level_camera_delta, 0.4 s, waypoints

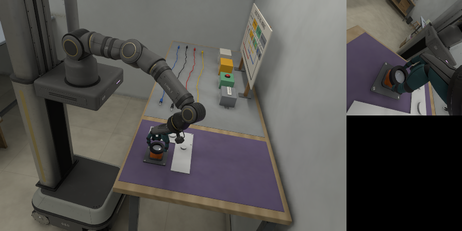R 22 649 694, 0 100 0, -92 0 38, 35, tips 12 6 105, 13 70 106, 5 38 52. Base. Camera 701, 7 58 81, 99 -13 0

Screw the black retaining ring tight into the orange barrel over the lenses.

R499501499499416499505t500496500i500505500m500500501 B500500500
